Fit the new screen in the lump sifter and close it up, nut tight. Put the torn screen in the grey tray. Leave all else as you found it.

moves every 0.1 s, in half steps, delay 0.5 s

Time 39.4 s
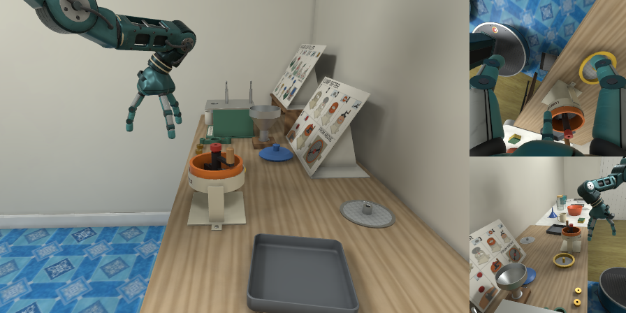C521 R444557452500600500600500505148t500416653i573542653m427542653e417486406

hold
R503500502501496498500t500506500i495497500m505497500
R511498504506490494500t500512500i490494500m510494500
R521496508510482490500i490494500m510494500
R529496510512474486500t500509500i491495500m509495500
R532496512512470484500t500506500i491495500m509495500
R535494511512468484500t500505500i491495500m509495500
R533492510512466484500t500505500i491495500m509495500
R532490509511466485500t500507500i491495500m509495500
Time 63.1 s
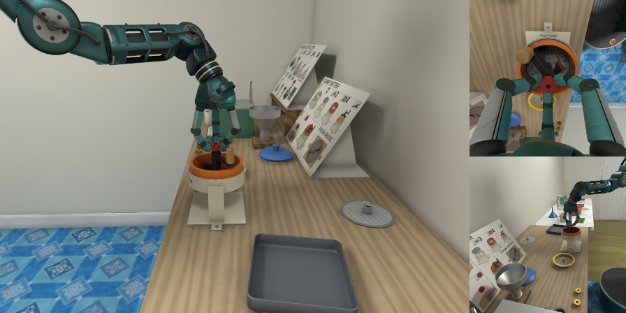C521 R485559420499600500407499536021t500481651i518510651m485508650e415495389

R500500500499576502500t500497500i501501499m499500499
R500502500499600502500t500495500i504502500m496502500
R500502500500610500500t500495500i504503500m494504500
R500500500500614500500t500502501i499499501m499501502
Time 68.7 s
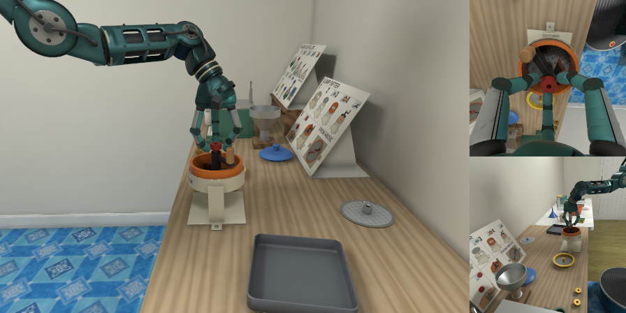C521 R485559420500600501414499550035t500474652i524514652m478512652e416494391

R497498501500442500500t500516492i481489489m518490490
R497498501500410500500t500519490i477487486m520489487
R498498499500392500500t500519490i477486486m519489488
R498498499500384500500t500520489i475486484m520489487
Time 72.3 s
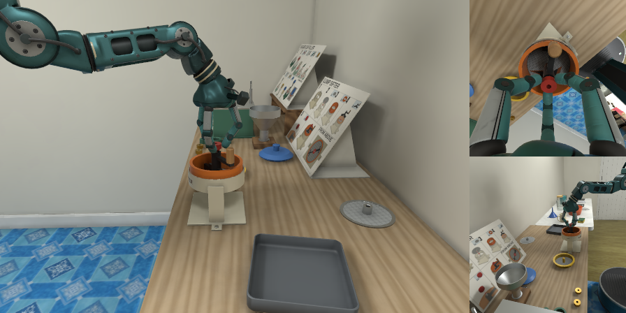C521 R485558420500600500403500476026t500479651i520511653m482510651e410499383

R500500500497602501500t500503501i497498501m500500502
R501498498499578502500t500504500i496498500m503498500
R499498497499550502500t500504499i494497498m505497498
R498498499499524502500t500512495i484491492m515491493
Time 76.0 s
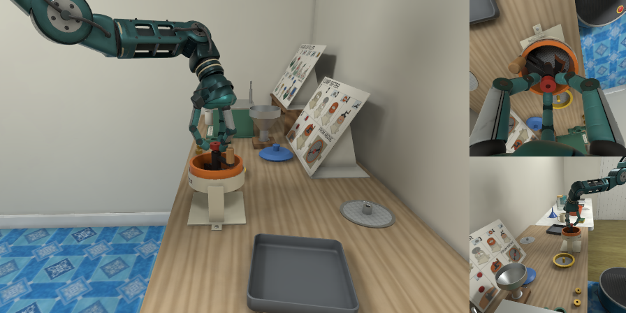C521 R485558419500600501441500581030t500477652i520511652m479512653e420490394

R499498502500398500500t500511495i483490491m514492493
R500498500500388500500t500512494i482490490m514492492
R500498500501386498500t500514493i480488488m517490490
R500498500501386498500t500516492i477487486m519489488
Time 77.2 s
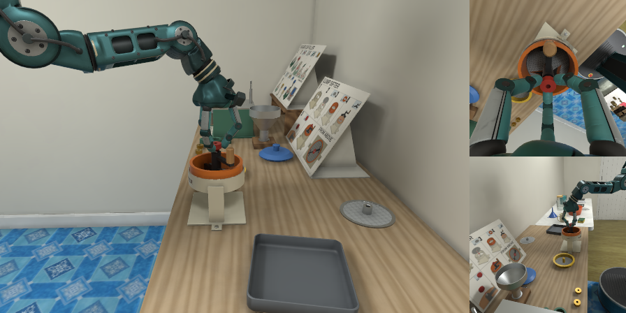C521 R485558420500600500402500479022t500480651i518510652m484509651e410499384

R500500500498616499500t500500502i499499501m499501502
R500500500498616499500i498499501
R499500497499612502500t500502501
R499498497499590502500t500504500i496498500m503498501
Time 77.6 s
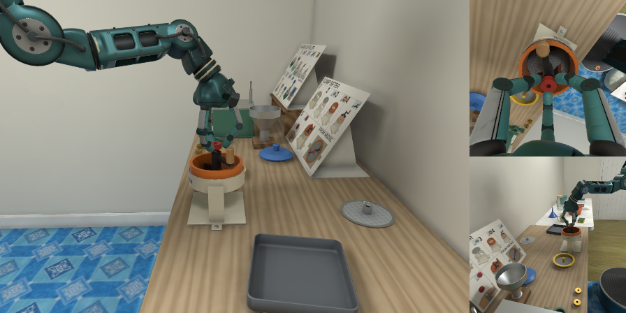C521 R485558420500600501401500511028t500478651i520512652m482511651e411499385

R499498497497562501500t500502499i498499499m502499499
R498500499497512501500t500510496i488493494m512493494
R499498502499466502500t500516492i480488488m519489488
R499500502501424503500t500511495i485491492m512493494
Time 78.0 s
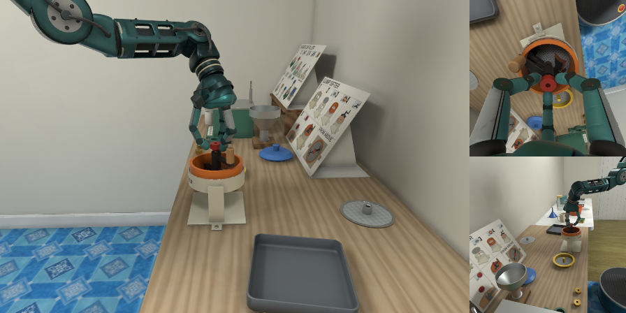C521 R485558420501600501442500581030t500477653i520512652m480512652e420490395

R500498500500398500500t500512495i485491492m512493494
R498498499501386498500t500514493i482490490m514492492
R498498499501386498500t500516492i480488488m517490490
R500498500500386500500t500518491i477487486m520489488
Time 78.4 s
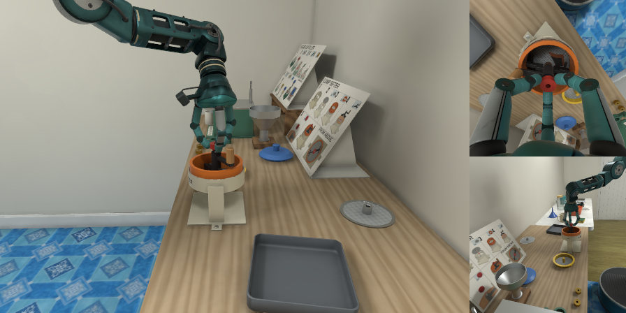C521 R485558419500600500468500595023t500480652i518510651m484509650e428481400

R501498498500390500500t500514493i482489490m516491491
R501498498501410498500t500505498i493496497m506497497
R503498499501438498500t500499500i501500500m499500500
R503498499501486498500t500498500m499501500
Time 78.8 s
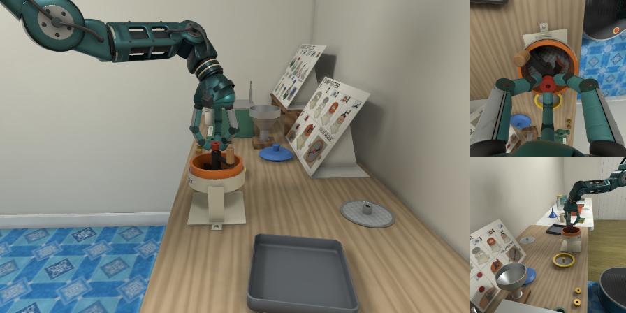C521 R485558420500600500413500549021t500481651i517510651m485509650e417493392

R501500498500534500500t500498500i501501500m499501500
R500502500499576502500t500497500i501501499m499501499
R500500500499602502500t500496500i503502499m497502499
R500500500500614500500i504502500
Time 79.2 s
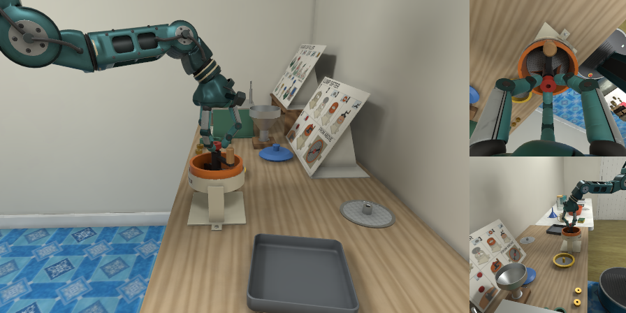C521 R485558420500600500402500480022t500481651i518510652m484509651e411499384

R500500500500616500500t500501501i500500501m499501502
R500500500498616499500
R500500500497610501500t500503501
R498500499497590501500t500504500i497498500m503498500
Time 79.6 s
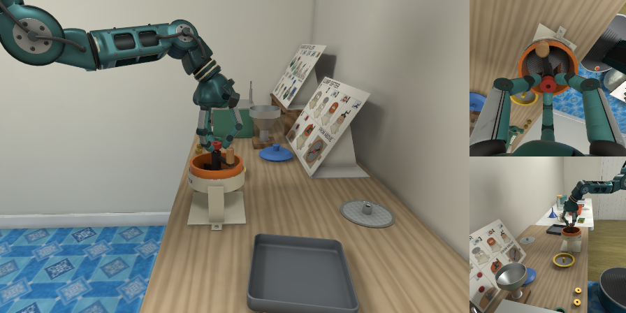C521 R485558420499600500401499511028t500478651i520512651m482511651e411499385

R499498497499566502500t500500501i496498500m503498500
R498498499499536502500t500502499i498499499m502499499
Rt500508496i491495495m509495495
R500498500500502500500t500513494i486492492m513492493
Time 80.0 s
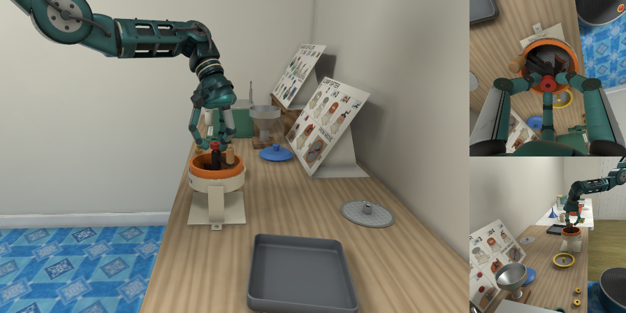C521 R485558420501600501442500581030t500477652i521512652m480512652e420490394

Rt500510495i489493494m510494494
R500498500500496500500t500513494i486492493m513492493
R500498500500476500500t500513494i484491492m514492492
R500498500500452500500
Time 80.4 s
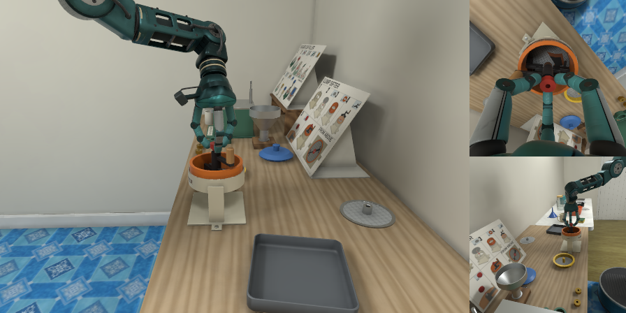C521 R485558420500600500479500598026t500478653i519511652m483510652e429480401

R499498502500422500500
R500498500500398500500
R500498500500388500500t500514493i484490491m515491492
R500498500501386498500t500516492i481489489m518490490
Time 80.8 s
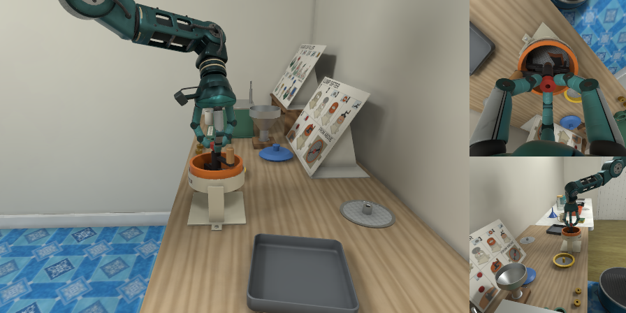C521 R485558419500600500476500597022t500480652i517510651m484509650e429479401

R500498500501386498500t500518491i479488487m520488488
R501498498501390498500t500515493i482490490m516491491
R503498499501410498500t500505498i494496497m506497497
R503498499501438498500t500499500i501500500m499500500
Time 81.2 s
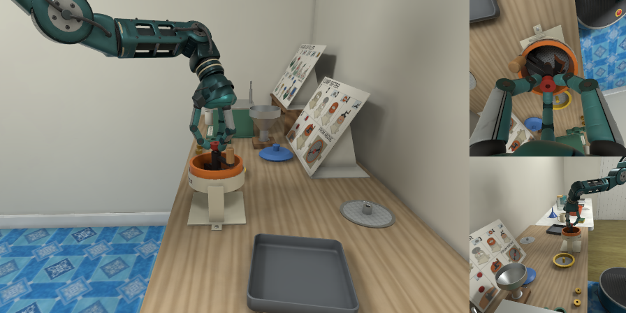C521 R485558420499600500425500566022t500480652i517510651m484509650e420490395

R503498499500488500500t500498500i501501500m499501500
R503500499500534500500t500498500i501501500m499501500
R500500500499576502500t500497500i502501500m499501500
R500502500499602502500t500495500i504502500m497502500
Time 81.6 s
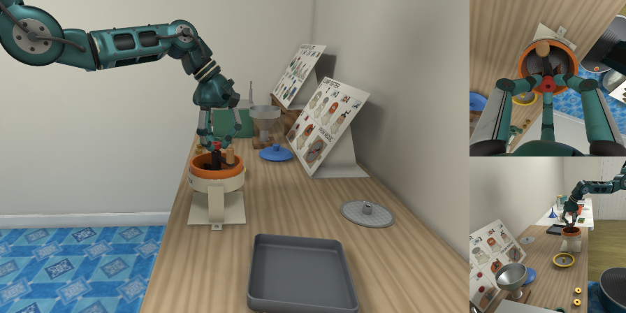C521 R485558420500600500400500491021t500481651i517510651m485509650e411499385

R500500500500612500500t500495500i505503500m495503500
R500500500498616499500t500502501i499500501m500500501
R500500500497616501500t500503501
R500500500497612501500m502499501
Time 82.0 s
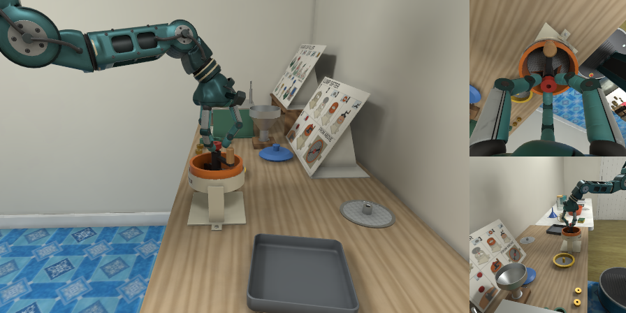C521 R485558420500600500400500492027t500479652i520511652m482511651e410499384

R498500499499590502500t500504500i496498500m503498501
R498498499499562502500t500503499i497498499m502499499
R499498497499512502500t500510496i489494495m510494495
R498498499500464500500t500516492i481489489m518489489
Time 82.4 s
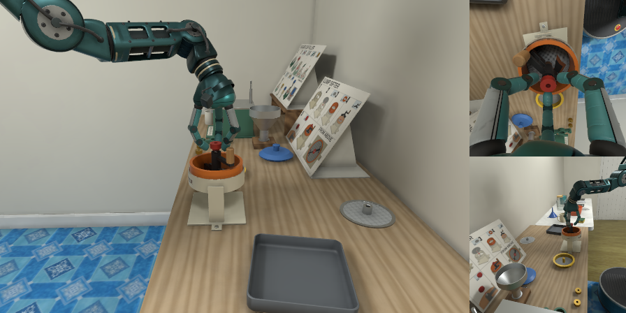C521 R485558420500600501426500568033t500476652i523513652m479512652e417493392

R497498501500424500500
R497498501500398500500m514492492
R500498500500388500500t500515492i481489489m516491490
R498498499501386498500t500518491i479488487m519489489
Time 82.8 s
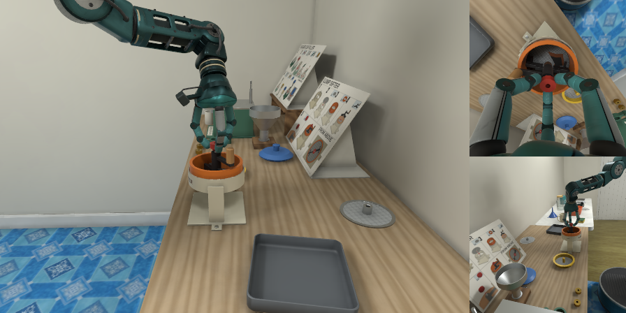C521 R485558420500600500474500597026t500479653i519511652m482510652e428481400

R498498499501384498500t500519490i476486485m521488487
R501498498501388498500t500515493i482489490m516491491
R501496498501410498500t500505498i494496497m506497497
R501498498501438498500t500499500i501500500m499500500
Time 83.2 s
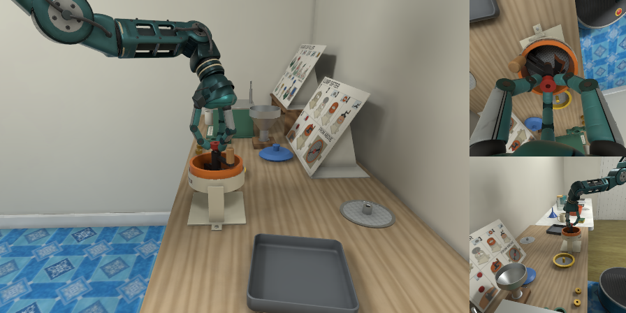C521 R485558420499600500425499566021t500480652i518510651m485509650e420490395

R503500499501486498500t500498500i501501500m499501500
R503502499501534498500t500498500i501501500m498501500
R500502500502576501500t500498500i502501500
R499502502502602501500t500495500i504502500m496502500
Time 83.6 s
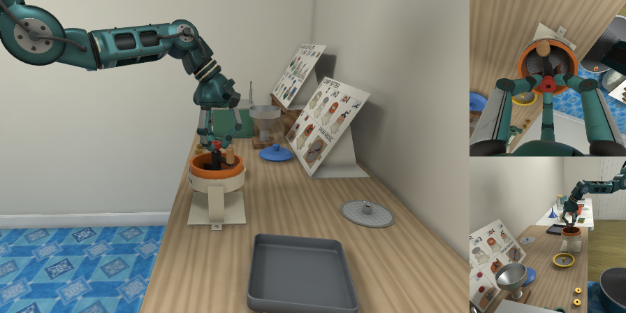C521 R485558420499600500400499491021t500481651i518510651m485509650e411498385

R502500501500612500500t500495500i504502500m495503501
R502498501498616499500t500502501i499499501m499500502
R502498501497616501500t500504501
R500498500499610502500
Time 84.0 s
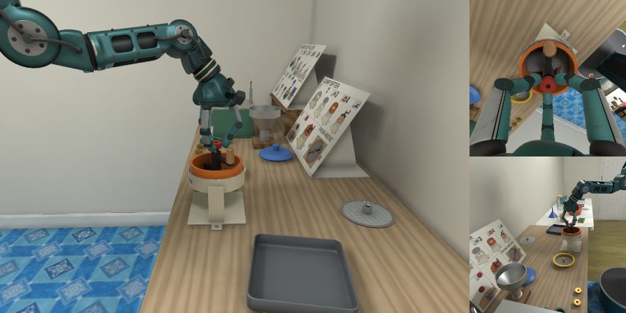C521 R485558419500600500400500492026t500478652i519511652m482510651e410499384

R500498500499590502500t500504500i496497500m503498500
R500500500500564500500t500507497i492495496m508495496
R500498500500514500500t500515493i482490490m517490490
R498498499499464502500t500522488i474485483m524486484
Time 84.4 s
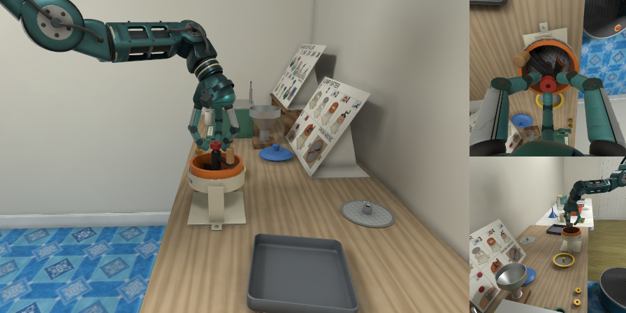C521 R485558420500600501426500568032t500476652i522513652m479512652e417493392

R497500501499422502500t500516492i481489489m516491491
R499500502500398500500t500515493i480488489
R498500499501388498500t500517492i478487487m517490491
R498500499501386498500t500519490i475485484m520489488
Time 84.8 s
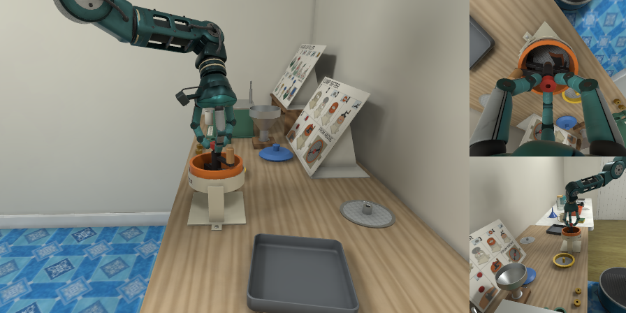C521 R485558420501600500475500597024t500480652i519511652m484509651e428481400

R499500497501386498500t500520489i474485483m521488487
R501500498501390498500
R501500498501410498500
R501500498501434498500
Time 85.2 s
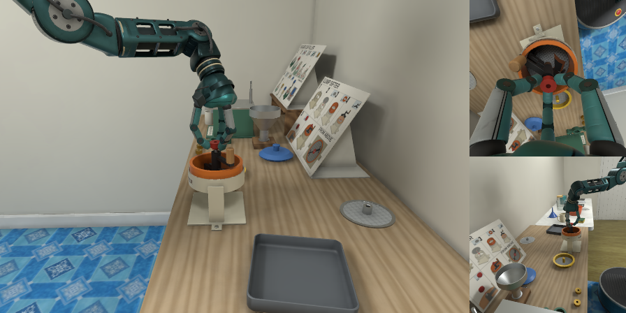C521 R485558420499600500425499566021t500481652i518511652m485509650e420490395

R501496498500464500500
R501492498
R503492499502498501500
hold
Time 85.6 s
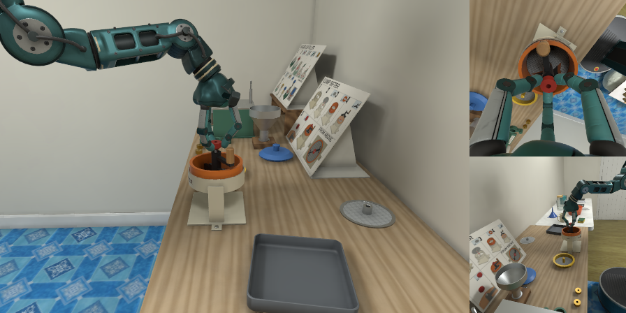C521 R485558420500600500400500492021t500481651i518510652m485508650e411499385

hold
hold
R501484498
R499472495500502500500t500514494i481487489m514493493
